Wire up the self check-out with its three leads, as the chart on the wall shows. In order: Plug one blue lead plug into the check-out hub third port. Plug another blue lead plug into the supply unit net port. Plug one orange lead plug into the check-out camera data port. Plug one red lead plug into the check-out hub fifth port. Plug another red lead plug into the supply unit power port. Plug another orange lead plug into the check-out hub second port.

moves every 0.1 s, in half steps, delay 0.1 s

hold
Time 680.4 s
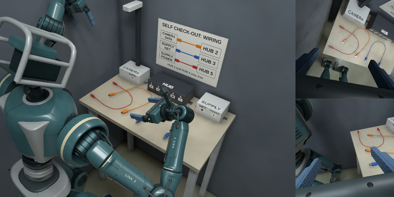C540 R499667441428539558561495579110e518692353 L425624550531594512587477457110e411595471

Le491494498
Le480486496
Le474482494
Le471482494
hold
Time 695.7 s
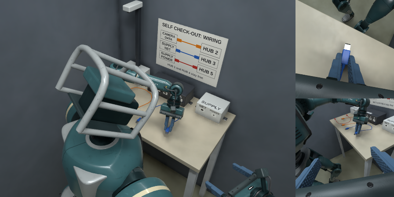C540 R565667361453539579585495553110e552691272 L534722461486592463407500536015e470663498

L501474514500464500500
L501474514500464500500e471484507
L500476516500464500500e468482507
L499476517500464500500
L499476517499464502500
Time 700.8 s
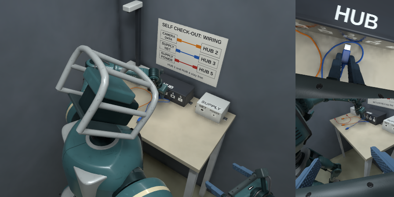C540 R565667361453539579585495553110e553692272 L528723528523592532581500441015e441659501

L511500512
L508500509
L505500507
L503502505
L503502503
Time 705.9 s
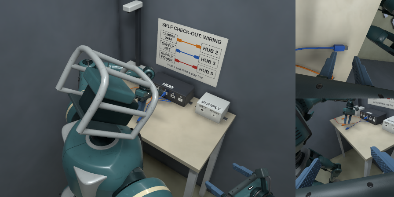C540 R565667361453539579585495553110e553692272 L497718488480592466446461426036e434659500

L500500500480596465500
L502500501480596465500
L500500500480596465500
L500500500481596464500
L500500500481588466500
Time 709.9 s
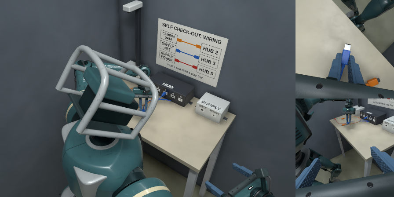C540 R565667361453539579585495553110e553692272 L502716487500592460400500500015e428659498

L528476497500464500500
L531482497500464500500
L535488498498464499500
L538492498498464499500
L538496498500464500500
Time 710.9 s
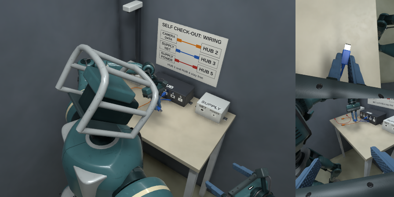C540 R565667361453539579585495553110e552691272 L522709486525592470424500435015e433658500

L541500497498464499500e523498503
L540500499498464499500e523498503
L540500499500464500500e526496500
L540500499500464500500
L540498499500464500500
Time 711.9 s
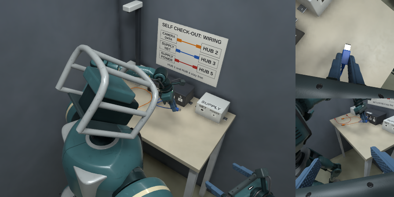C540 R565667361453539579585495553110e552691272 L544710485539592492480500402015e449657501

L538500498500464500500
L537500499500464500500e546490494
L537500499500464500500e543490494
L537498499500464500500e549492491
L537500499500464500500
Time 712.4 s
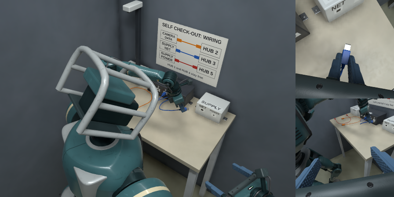C540 R565667361453539579585495553110e553692272 L554710485539592506515500401015e461655500

L537502499500464500500
L534504499498464499500
L533510501500464500500
L532514503500464500500
L532518503500464500500
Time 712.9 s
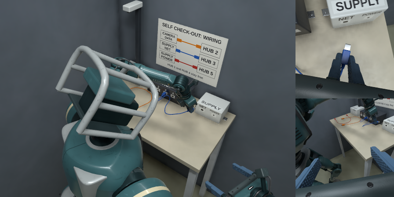C540 R565667361453539579585495553110e553692272 L565711486534592520551500414015e475654497

L527522504500464500500
L526524506500466500500
L525526508500472500500
L521530509500478500500
L517530511500486500500
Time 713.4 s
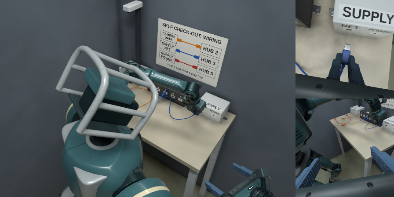C540 R565667361453539579585495553110e553692272 L573717487526592530576500435015e487657491

L514526511500494500500
L509520508
L506512505
L502506504
hold
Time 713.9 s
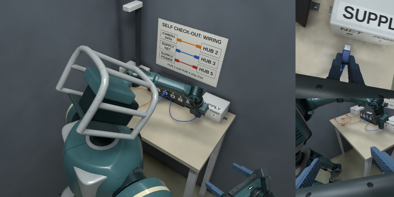C540 R565667361453539579585495553110e553692272 L576723490523592532580500440015e491660489

hold
hold
L505498504500498500500
L510496510
L510496513500498500500
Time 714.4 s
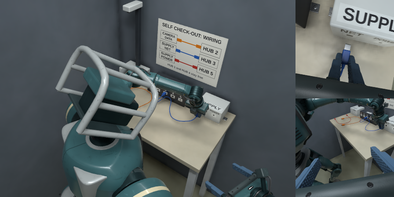C540 R565667361453539579585495553110e553692272 L577723491523592532581500441015e492661489

L510496513
L508498512
L508500509
L505500507
L503500505
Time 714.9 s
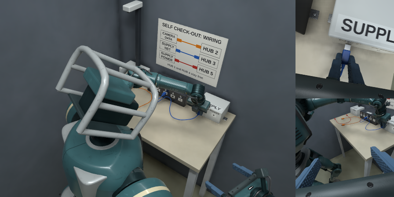C540 R565667361453539579585495553110e553692272 L579723494523592532581500442015e493661488

L503502505
L505504504
L506502508
L511502515
L513502519
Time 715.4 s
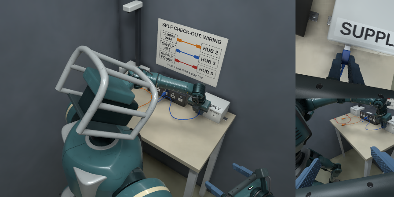C540 R565667361453539579585495553110e553692272 L580723495523592532581500441015e494661487

L512502517
L512504517
hold
L505504507
L500504503
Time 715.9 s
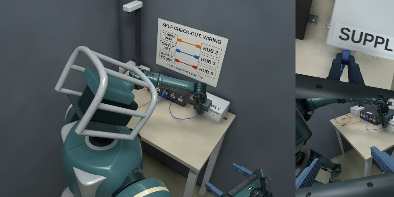C540 R565667361453539579585495553110e553692272 L581723497522592531581500441015e495661486

L498502499
L497502497
hold
L498502496
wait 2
L497502497499500502517
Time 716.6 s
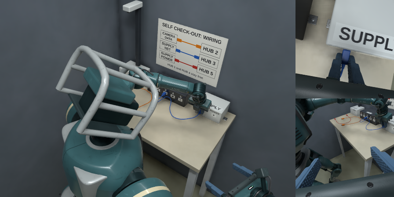C540 R565667361453539579585495553110e553692272 L581723497523592532581500441015e495661487

L498502499
L498498499
L498494499
L495482496
L492472494500498500506
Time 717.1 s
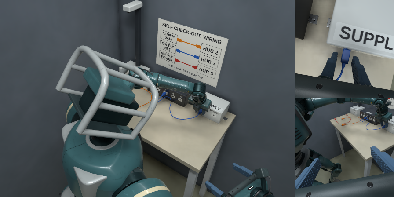C540 R565667361453539579585495553110e553692272 L581722496523592532581500441032e494661487

L480466496499496502500
L463464504497492503500e476476517
L447470514496488505500e460476524
L431480524494484508500e456482526
L415490531492478509500
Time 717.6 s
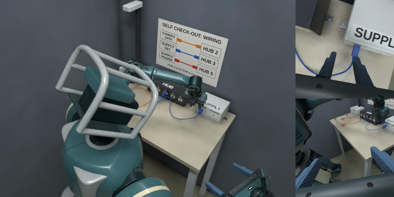C540 R565667361453539579585495553110e552691272 L571713497518593531585501448038e488656491

L407498538491476511500
L405498541490476512500
L402500541490474512500
L402500541493474512500
L402500541493474512500
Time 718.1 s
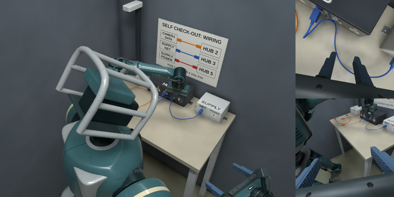C540 R565667361453539579585495553110e553692272 L544712508502597526595506469038e471654498

L403500539490474512500
L403500539490476512500
L403500539491476511500
L404500538491476511500
L404500538491474514500e446496500
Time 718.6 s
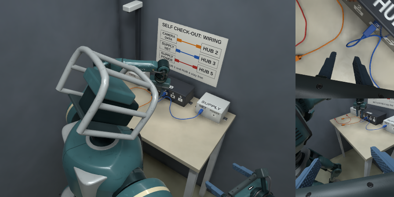C540 R565667361453539579585495553110e553692272 L517712518487598516599515491038e452655501

L405500541491474514500
L405498541491476511500
L404498538491476511500
L404498538493474512500
L404500538493474512500
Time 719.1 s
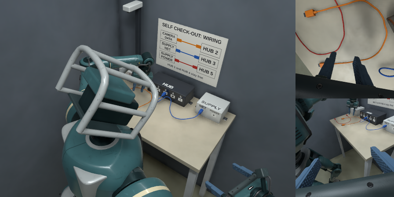C540 R565667361453539579585495553110e553692272 L490712528474597502596526514038e436656500

L407502538491476511500
L411506536491476511500
L415512534491478511500
L421518531494478511500
L433522525495482509500
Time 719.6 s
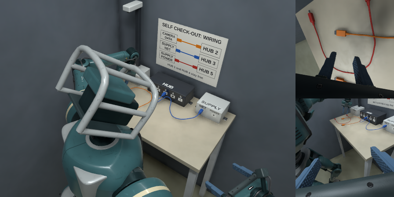C540 R565667361453539579585495553110e553692272 L465714538466593487587537532038e426657498

L447522521495486506500
L465518515496490505500
L478510511501486506500
L491504505517456511500
L497502500532424518500
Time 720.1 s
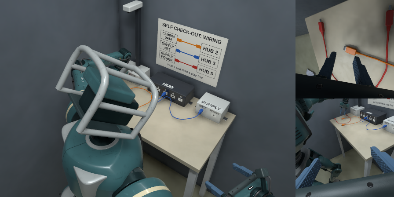C540 R565667361453539579585495553110e553692272 L453718542463591479577543547038e425659498

L500500500538408520500
L500500500538406520500
L500500500538406520500
L500500500538406520500
L500500500538404520500
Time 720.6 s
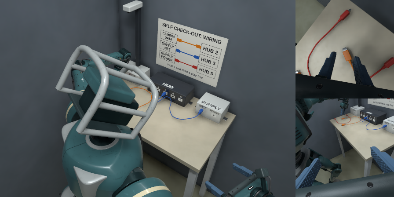C540 R565667361453539579585495553110e553692272 L453718542463590480502523597038e425659497

L500500500536412519500
L500500500522446511500
L500500500507482504500
hold
L500500500500500500500
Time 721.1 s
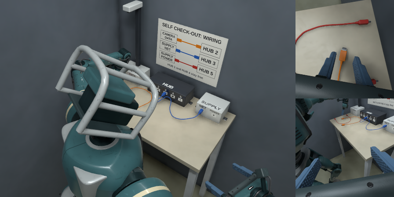C540 R565667361453539579585495553110e553692272 L453718542463591480452500588038e425659497

L500500500
L500502500500500500492
L500512500
L500526500
L500540500
L501550498500498500500
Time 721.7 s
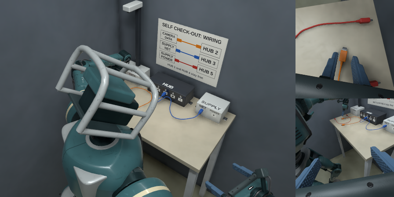C540 R565667361453539579585495553110e553692272 L453722542463590480452500588030e425660498

L500548500
L500538500
L502522501
L500512500
L500506500501500498470
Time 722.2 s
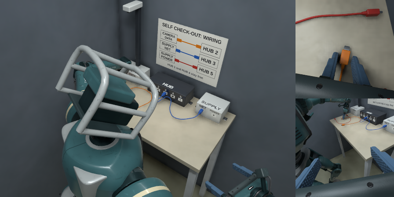C540 R565667361453539579585495553110e553692272 L453732542463590479451500587030e428662498

hold
hold
L499506502
hold
hold
hold
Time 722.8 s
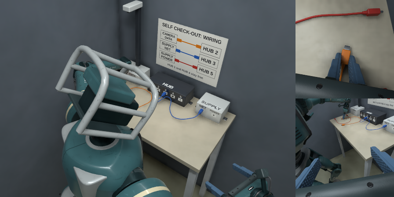C540 R565667361453539579585495553110e553692272 L454732542463591479451500587017e428662498

hold
L499500502
L499494502500502500500
L499486502500508500500
L499478502500514500500
L499478502500522500500
L497480503500528500500
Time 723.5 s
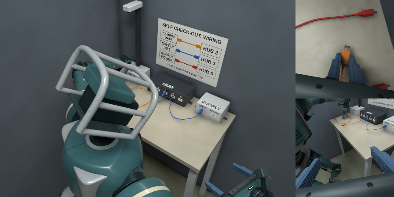C540 R565667361453539579585495553110e553692272 L453728543462591483458500591017e426661498

L499484504500532500500
L500486503500536500500
L500486503500536500500
L499488504500536500500
L502490507500536500500
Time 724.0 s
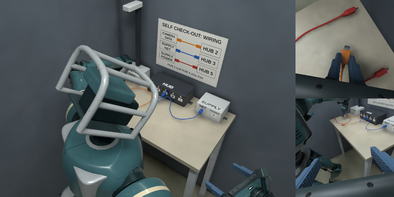C540 R565667361453539579585495553110e553692272 L453724544458591496490500599017e422660496

L504490508502536501500
L506492508502534501500
L508496509500534500500
L508498512500536500500
L508498512500536500500
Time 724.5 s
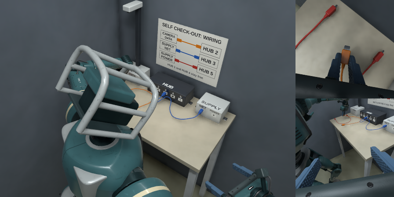C540 R565667361453539579585495553110e553692272 L455722546459591510524500597017e419659495

L511498512500536500500
L510498513500536500500
L511498512500536500500
L511498512503534500500
L513498513501534498500
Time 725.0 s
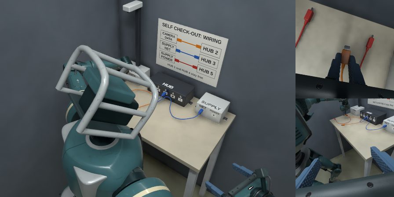C540 R565667361453539579585495553110e553692272 L457722549465591524556500583017e417659494

L513498513500536500500
L512498510500536500500
L511498512500536500500
L511498512500536500500
L514498511500536500500
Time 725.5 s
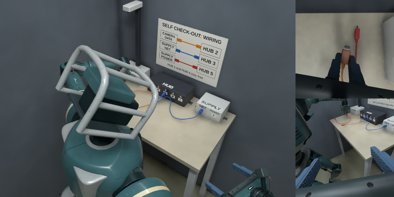C540 R565667361453539579585495553110e553692272 L461721553475591534581500559017e414659493

L512496510501536498500
L512496510501534498500
L512498510502534501500
L512500510502536501500
L512498510500536500500
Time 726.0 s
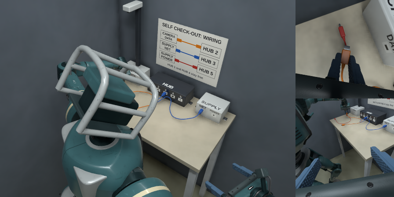C540 R565667361453539579585495553110e553692272 L464721556488590541596500528017e411658491

L514496509500536500500
L514498509500536500500e491506495
L514498509500536500500
L512496510501534498500
L514496509501534498500
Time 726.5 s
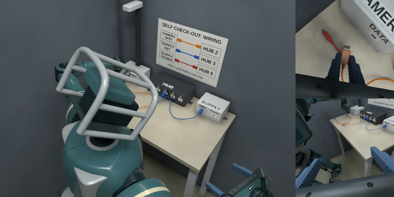C540 R565667361453539579585495553110e553692272 L468720559503591542600500493017e408659490

L514498509500536500500
L514498509500536500500
L512498507500536500500
L512500507502536501500
L514502509500532500500
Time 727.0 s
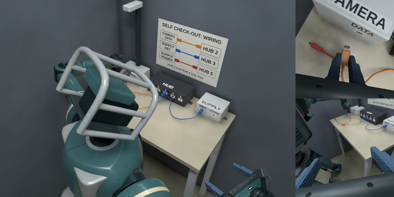C540 R565667361453539579585495553110e553692272 L472720561517591539592500460017e408658489

L514506509500528500500
L511510509500522500500
L510512510500514500500
L508510509500508500500
L506508505
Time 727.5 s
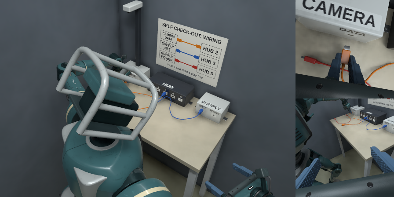C540 R565667361453539579585495553110e553692272 L475722564525591534581500442017e410659491

L503506503
hold
hold
hold
L503498505
L511496512
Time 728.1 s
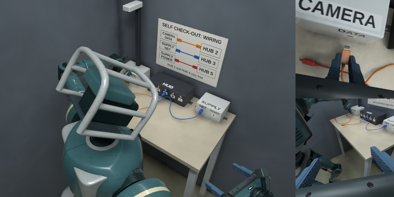C540 R565667361453539579585495553110e553692272 L475723564525591534581500441017e411659491

L514494514500502500500
L513496513
L510498510
L506500508
L505500507
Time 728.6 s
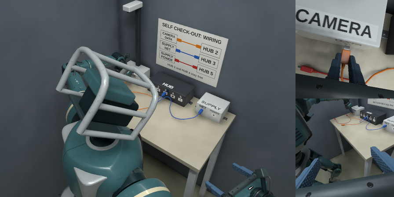C540 R565667361453539579585495553110e553692272 L478722568525591534580500440017e415660494

L503502505
L503504505
L503504505
L505502507
L508500509
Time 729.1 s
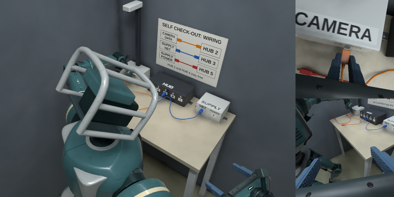C540 R565667361453539579585495553110e553692272 L479722569525591534580500440017e417660494

L510500513
L513502516
L513502516
hold
L505500507
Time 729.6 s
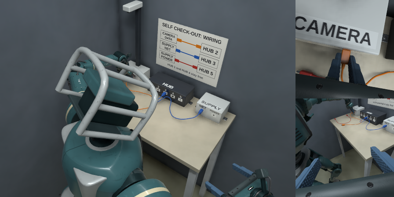C540 R565667361453539579585495553110e553692272 L480722570524591533580500440017e420661495

L502500501
L498500499
L498500496
L498500496
hold
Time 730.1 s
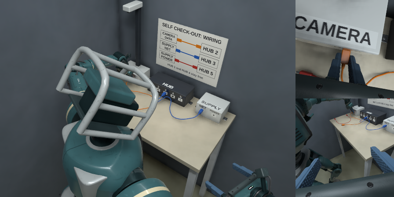C540 R565667361453539579585495553110e553692272 L480723570525590534580500441017e418660495

hold
L500500497500500500517
hold
L498498499
L498494499
L498484496
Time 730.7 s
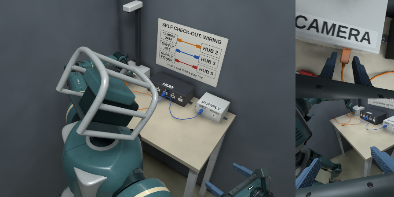C540 R565667361453539579585495553110e553692272 L480722570525590535581500441034e418660495

L494472492
L489466491500496500500
L486466491500490500500
L485474496500484500500
L483482499500478500500
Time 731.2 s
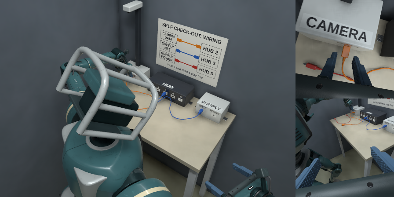C540 R565667361453539579585495553110e553692272 L478715568524590536583500444034e414659493

L484492500500472500500
L485500503500468500500
L482506503500466500500
L482506503500466500500
L482506503498464499500
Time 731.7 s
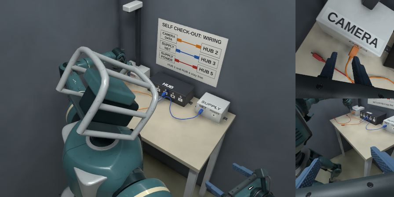C540 R565667361453539579585495553110e553692272 L473713568512590542596500471034e413659492

L482506503498464499500
L480506502500466500500
L480504502499466502500
L482504503499466502500
L482506503500466500500
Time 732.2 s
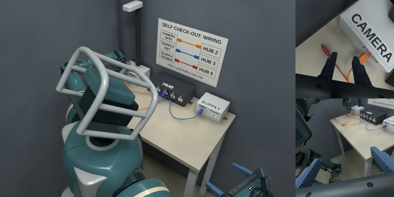C540 R565667361453539579585495553110e553692272 L467715569498590543600500505034e415659493

L482506500500466500500
L482504500500466500500
L483504502502466501500
L482506500500466500500
L482506500500466500500
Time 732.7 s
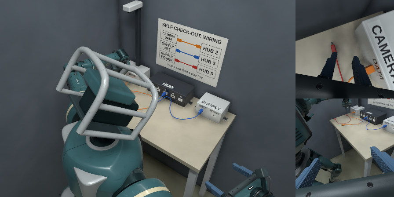C540 R565667361453539579585495553110e553692272 L462716569484590541593500537034e418660495

L482504500500466500500
L482504500500466500500
L482506500499466502500
L487506500499470502500
L489504501500476500500
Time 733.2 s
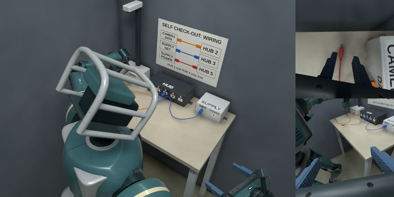C540 R565667361453539579585495553110e553692272 L457717569471590533576500565034e422661496

L490502500500484500500
L493502499500490500500
L498502499500494500500
L500500500
hold
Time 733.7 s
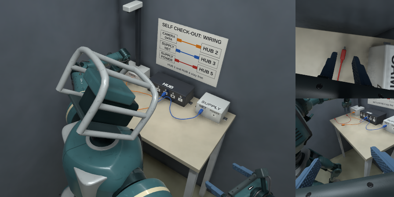C540 R565667361453539579585495553110e553692272 L456718569468590529567500574034e424662497

hold
L499512502500500500491
L497526500
L496542502
L497550503500502500500
L499546502
